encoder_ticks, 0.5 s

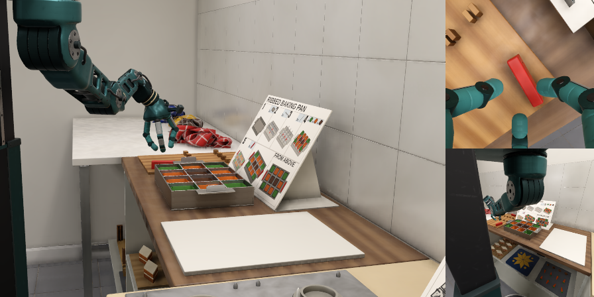R joints -93 60 43 -39 -73 -133, 139 635 87, 17 4 -98, -69 -70 -15, 42, tips 0 -29 153, 25 15 153, -25 14 152. Torso joints 644. Base. Camera 608 -1002 424, -16 97 -20, 99 16 2
991,2731,2541,1606,1217,537,42,0,-29,153,25,15,153,-25,14,152,644,0,0,2048

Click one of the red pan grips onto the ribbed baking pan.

993,2723,2425,1577,1314,623,42,0,-29,153,26,14,153,-25,14,152,644,0,0,2048
